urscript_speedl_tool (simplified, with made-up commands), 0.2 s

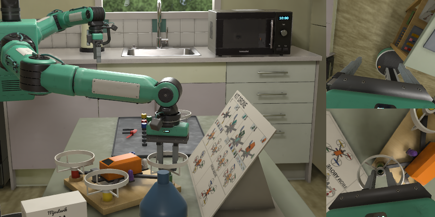R 10 473 1245, -1 100 0, -99 -1 17, 28. L -318 317 2281, 0 100 0, 25 0 -97, 110. Base. Camera 1341, 0 24 97, 100 1 0

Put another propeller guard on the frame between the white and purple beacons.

right: speedl(in_tool([-0.001, -0.004, 0.039, 0.00, 0.00, 0.00]), a=5)
right: rq_move(214)
left: speedl(in_tool([0.000, 0.000, 0.000, 0.00, 0.00, 0.00]), a=5)
left: rq_move(0)
set_base([0.000, 0.000, 0.00])
